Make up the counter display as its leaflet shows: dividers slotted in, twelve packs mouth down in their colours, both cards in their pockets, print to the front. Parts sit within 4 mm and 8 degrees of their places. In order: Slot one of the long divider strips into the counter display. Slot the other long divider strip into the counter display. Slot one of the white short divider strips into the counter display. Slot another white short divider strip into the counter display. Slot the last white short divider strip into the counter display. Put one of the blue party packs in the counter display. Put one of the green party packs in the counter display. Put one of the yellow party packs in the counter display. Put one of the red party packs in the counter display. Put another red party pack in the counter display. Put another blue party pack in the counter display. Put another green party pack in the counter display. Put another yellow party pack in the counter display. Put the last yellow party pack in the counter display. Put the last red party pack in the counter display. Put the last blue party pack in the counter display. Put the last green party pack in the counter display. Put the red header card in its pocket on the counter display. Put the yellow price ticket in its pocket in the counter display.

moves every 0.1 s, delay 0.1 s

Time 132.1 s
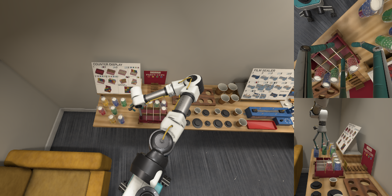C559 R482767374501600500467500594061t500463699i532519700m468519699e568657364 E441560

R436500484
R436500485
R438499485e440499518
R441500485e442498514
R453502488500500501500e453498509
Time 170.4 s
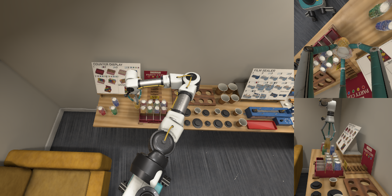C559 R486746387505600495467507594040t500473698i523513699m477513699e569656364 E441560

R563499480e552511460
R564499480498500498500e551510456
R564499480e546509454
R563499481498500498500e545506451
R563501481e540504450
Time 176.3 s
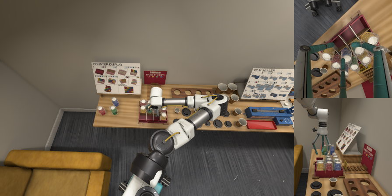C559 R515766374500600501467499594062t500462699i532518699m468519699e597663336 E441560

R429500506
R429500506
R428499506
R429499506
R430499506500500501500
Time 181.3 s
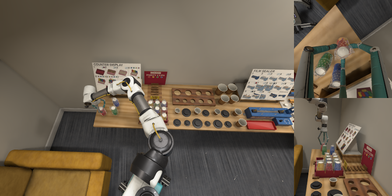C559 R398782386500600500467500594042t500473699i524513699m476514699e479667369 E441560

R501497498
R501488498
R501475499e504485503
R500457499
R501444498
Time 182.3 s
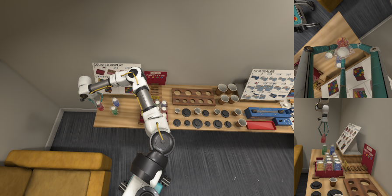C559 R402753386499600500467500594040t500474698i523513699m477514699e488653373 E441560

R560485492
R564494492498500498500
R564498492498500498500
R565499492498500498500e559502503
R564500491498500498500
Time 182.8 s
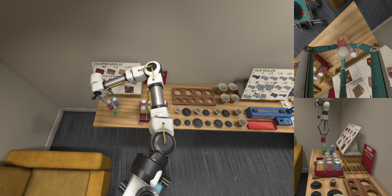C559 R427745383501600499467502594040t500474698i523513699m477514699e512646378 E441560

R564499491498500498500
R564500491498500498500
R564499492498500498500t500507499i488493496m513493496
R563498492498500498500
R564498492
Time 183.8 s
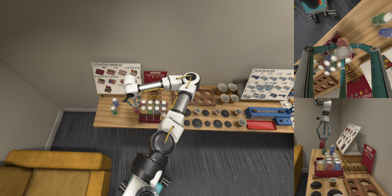C559 R482747377505600494467508594040t500474699i523512699m477513699e564656366 E441560

R564499492499500498500e552515459
R563499492499500498500e549516456
R563502491498500498500e546512454
R561505492498500498500e540510455
R552514493e531506462
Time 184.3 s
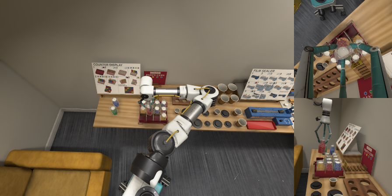C559 R509748375507599492467510594040t500474699i523512699m477513699e587662349 E441560

R540523495499500498500e521503473
R525532496e510500487
R513536498e502499498
R504534498e497498505
R501528499e496500506
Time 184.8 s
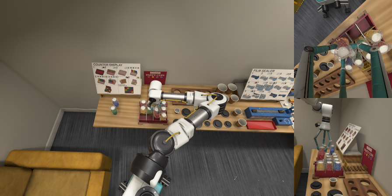C559 R523761373509599490467512594040t500474699i523512699m477513699e595664339 E441560

R500517499
Rt500508498i487495497m512494497
hold
R499499499
hold
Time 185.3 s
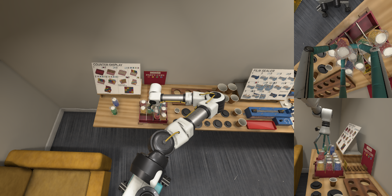C559 R523765373509599491467512594040t500474698i523513699m477513699e594664340 E441560

hold
hold
R498499499
hold
hold
R499499499
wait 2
R499502498501500500500
R498505497502500500500
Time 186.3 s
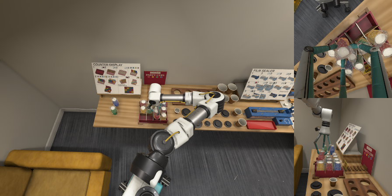C559 R523766374509599491467512594040t500474698i523513699m477513699e594664340 E441560

R497507499
R496509501502500501500
R500517499504500504500e501494499
R506526493507500506500e508485492
R509531489508500507500e506481494
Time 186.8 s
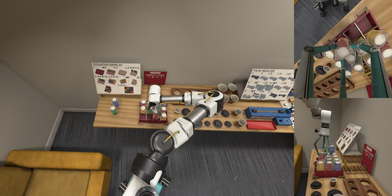C559 R522770374508599493467509594040t500474698i523513699m477513699e593663341 E441560

R508530489507500507500e503484497
R504521493t500507499i488493496m513494496e501489500
hold
hold
hold
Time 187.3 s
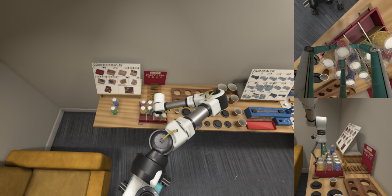C559 R524781372500600501467499594040t500474699i523513699m477513699e595657340 E441560

hold
Rt500505499i490496498m510495498e498497503
R499497499t500502499i497498499m503498499
R499487499t500499500i501500500m499500500e500489502
R497476500t500499500i501501500m499501500e504488496
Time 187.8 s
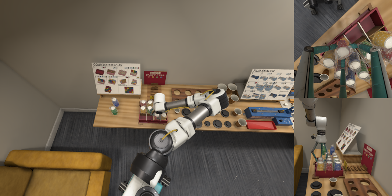C559 R524780371500600501467499594041t500473699i524513699m476514699e594656340 E441560

R488464503t500498500i501501500m499501500
R476461508t500498500i502501500m498501500
R459470515t500494500i505503500m495503500
R445485521t500492500i507504500m494504500
R437496524m495503500e453510550
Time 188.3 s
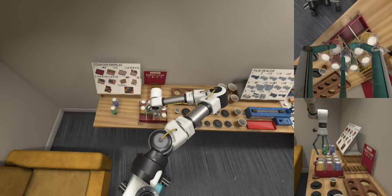C559 R515767375499600502467498594051t500468699i528515699m472516699e593653342 E441560

R433499525e447511550
R434499525t500499501i501501501e445509546
R434499524
R435500524m499500500
R434500524
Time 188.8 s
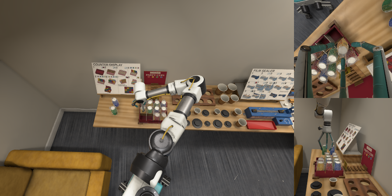C559 R487767385500600501467499594061t500463700i532518700m469518699e571657362 E441560

R435500524
R435499524e436498526
R436499524e435498521
R436498524
R436499524500500500500
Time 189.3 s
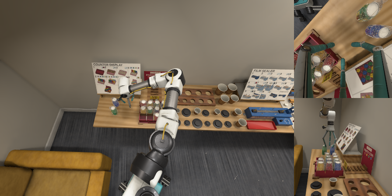C559 R459768396500600501467499594061t500463700i532518700m468518699e544657374 E441560

R436500523
R436499524
R440500522e434506500
R452501517e446504497
R466503511
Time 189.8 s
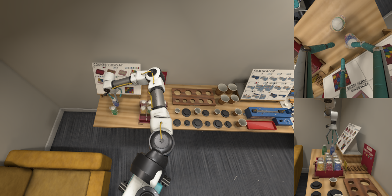C559 R433769406501600500467501594061t500463700i532518700m468518699e515659378 E441560

R483503505
hold
hold
R501498499
hold
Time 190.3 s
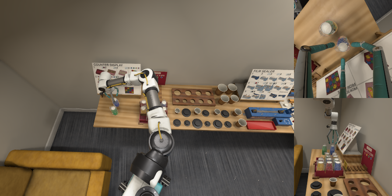C559 R426770409500600500467500594061t500463700i532518700m468518699e505660377 E441560

R500499499
R500505499
R501513498
R501522498
R501526499
R501524499
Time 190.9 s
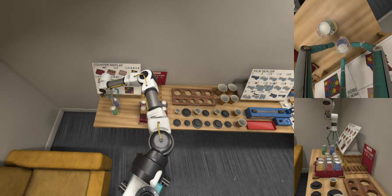C559 R426776409500600500467500594061t500463700i532518700m468518699e504662376 E441560

R501518498500500501500
R501509498
R501503498
hold
hold
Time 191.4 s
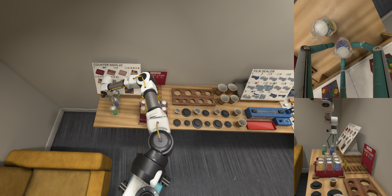C559 R426782409500600500467500594061t500463700i532518700m468518699e502666376 E441560

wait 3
R502498498
hold
hold
R501498498
hold
hold
Rt500506500i494497500m504498501
Rt500512500i490494500m509495501
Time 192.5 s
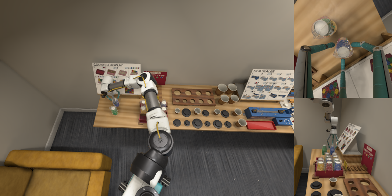C559 R427782409500600500467500594061t500463700i532518700m468518699e502666376 E441560

Rt500512500i489494500m510494501
Rt500502499i497499499m502499499
Rt500505498i492496497m507496497
Rt500510497i487493496m512493496
Rt500512497i485491496m515492496
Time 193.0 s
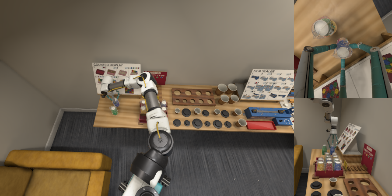C559 R427782409500600500467500594042t500473699i523514699m475514699e502666376 E441560

hold
R501492498
R501481498
R503466496e509484504
R508452492
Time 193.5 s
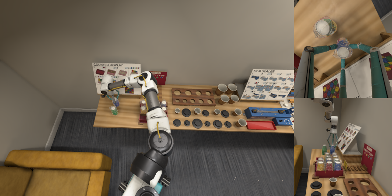C559 R427779409500600500467500594040t500474699i523513699m476514699e504665376 E441560

R519451483499500499500
R531459473
R541475465498500498500
R547487460498500498500
R549495458497500497500e548497497
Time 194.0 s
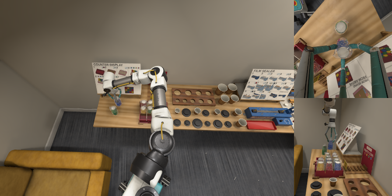C559 R438762400500600499467501594040t500474699i523513699m476514699e519656378 E441560

R549498458e547497495
R549499458497500498500
R550499458497500498500
R551499461497500498500
R554499465498500497500
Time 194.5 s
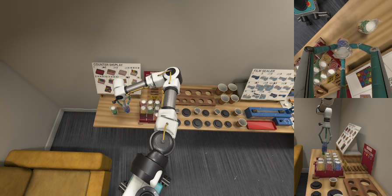C559 R459762383503600496467505594040t500474699i523513699m476514699e540655376 E441560

R557500473498500497500
R560500482498500497500
R563500489497500498500
R564500494497500498500
R564500496497500498500
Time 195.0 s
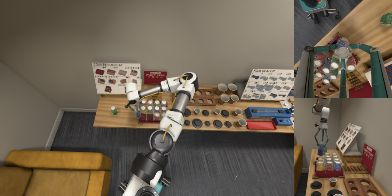C559 R484762374506600493467508594040t500474699i523513699m476514699e562657368 E441560

R562500497498500498500e547500466
R553502498499500498500e538502470
R537507498499500498500
R520509498
R508507499
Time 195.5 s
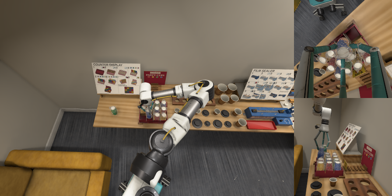C559 R506764374508599491467511594040t500474699i523513699m476514699e581657355 E441560

hold
hold
hold
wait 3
R499499499
R498499499
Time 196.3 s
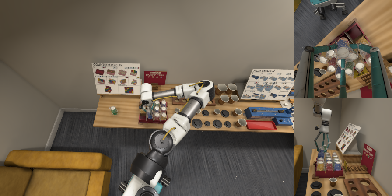C559 R508766374509599490467512594040t500474699i523513699m476514699e582657354 E441560

hold
hold
hold
R500502498501500501500
R499505497
R497508499
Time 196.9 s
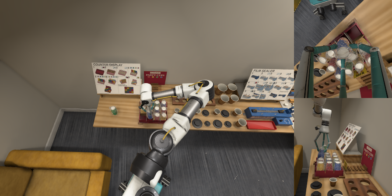C559 R507766374509599491467511594040t500474699i523513699m476514699e581657354 E441560

R496509501502500501500
R501517498505500503500
R507526492508500506500
R510531489508500507500t500509498i485492496
R508530489507500507500
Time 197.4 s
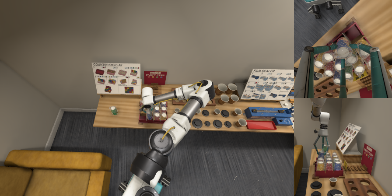C559 R508775373503600498467503594040t500475698i523513699m476514699e582656354 E441560

R504520493
R502510496e501495500
hold
hold
hold
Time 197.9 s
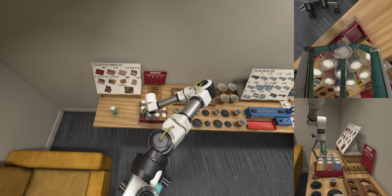C559 R509781372499600501467498594040t500474699i523514699m476514699e582655354 E441560

Rt500507499i489494497m510494498
Rt500502499i496498499m503498499
Rt500499500i501500500m499500500
Rt500499500i501501500m499501500
Rt500498500i502501500m499501500
R500498499t500498500i502501500m499501500
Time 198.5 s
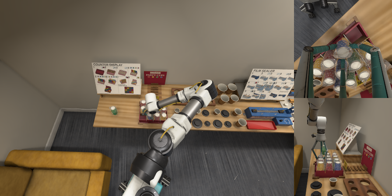C559 R509781372499600501467499594044t500473699i524515699m474514699e582655354 E441560

Rt500494500i506503500m496503500
Rt500492500i507504500m494504500
Rt500493501i506503500
hold
R499498499e499496502
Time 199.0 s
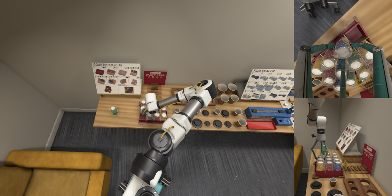C559 R509781372499600501467499594060t500464699i531519699m468518699e582655353 E441560

R500489499e503492498
R498478499
R492466500
R482461501
R465469505
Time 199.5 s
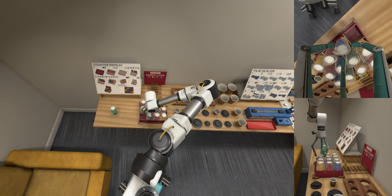C559 R507773372499600501467498594061t500463700i532519699m468519699e584653352 E441560

R449482509
R439494511
R435499512
R435500512
R436500511500500500500
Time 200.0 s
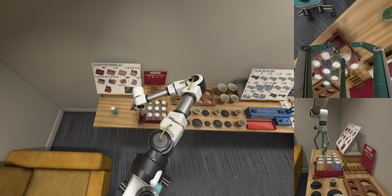C559 R482768376500600501467499594061t500463700i532519699m468519699e566657366 E441560

R436500511
R436500511
R437499511500500500500e441504520
R437499510
R437499511
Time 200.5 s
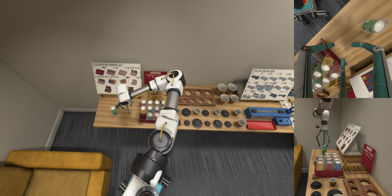C559 R458768381500600500467500594061t500463700i532519699m468519699e545660374 E441560

R437500510
R439500510
R442500510500500501500e445504502
R454502508e455503500
R468504505
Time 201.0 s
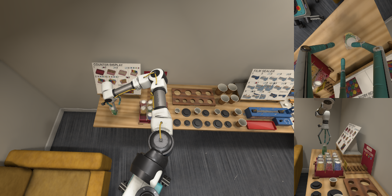C559 R430769386500600500467500594061t500463700i532519699m468519699e515662378 E441560

R484504501
R495501500
hold
hold
hold
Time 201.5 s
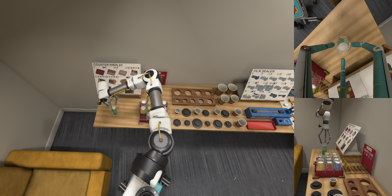C559 R426770387500600500467500594061t500463700i532519699m468519699e511662377 E441560

hold
hold
R501498498
R502498498
hold
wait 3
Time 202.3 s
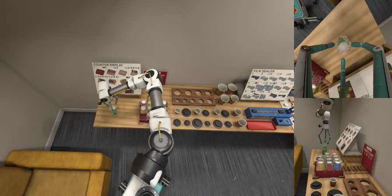C559 R426770387500600500467500594061t500463700i532519699m468519699e512662377 E441560

R500506498
R500513498
R500522499
R500526499
R500524500
R501519498500500500500
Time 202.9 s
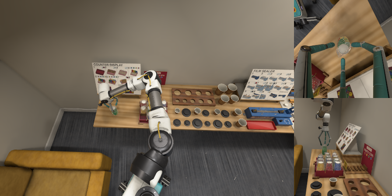C559 R426776387500600500467500594061t500463700i532519699m468519699e510665377 E441560

R500510499
hold
hold
hold
Rt500503500i498499500m502499500
Rt500509500i493496500m507496500
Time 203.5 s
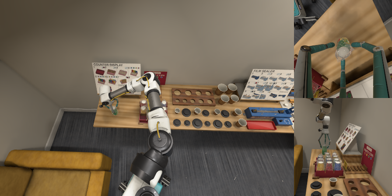C559 R426782387500600500467500594061t500463700i532519699m468519699e508667376 E441560

Rt500512500i490494500m510494500
Rt500511500i490494500m510494500
Ri496497500m504498500
Rt500503499i497498499m503498499
Rt500507497i491495497m509495497
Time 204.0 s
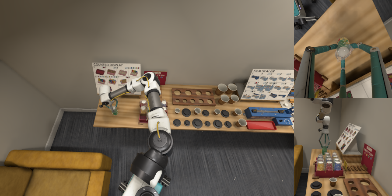C559 R426782387500600500467500594043t500474700i524514700m475514700e508667377 E441560

Rt500511496i486492495m514492495
R501497498i485492496m514492496
R501488498
R501476498i486492496
R506460497e515482503
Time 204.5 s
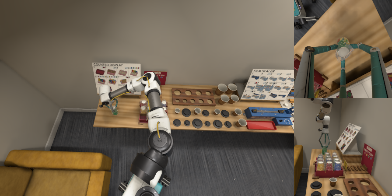C559 R426779387500600500467500594040t500475699i523514699m476514699e509666377 E441560

R514451495e522477504
R529454493499500499500e536480503
R543466489498500498500e545487501
R555481488497500497500e552494498
R559491487497500497500e550494496
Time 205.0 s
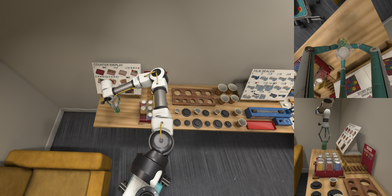C559 R437764385501600499467501594040t500476699i523514699m476514699e521659378 E441560

R560497487497500497500
R560499486497500497500
R560499486497500497500
R561499486497500497500
R560500487497500497500
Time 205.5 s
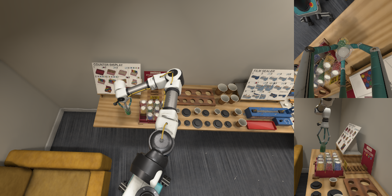C559 R462762380504600495467506594040t500476699i523514699m476514699e543658375 E441560

R560500487497500497500
R559500487497500497500
R555500488498500497500
R542504490498500497500
R526508493
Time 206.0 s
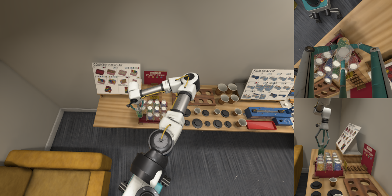C559 R487763375508599492467511594040t500476699i523514699m476514699e564656367 E441560

R512508496
hold
hold
R501499498
hold
R500499498
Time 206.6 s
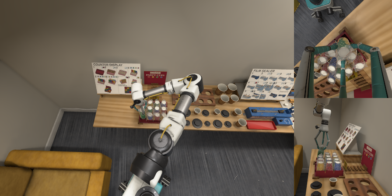C559 R492765374509599490468512594040t500476699i523514699m476514699e568656364 E441560

hold
hold
R499499499t500508498i485492495m514493496
hold
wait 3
R501501496502500501500
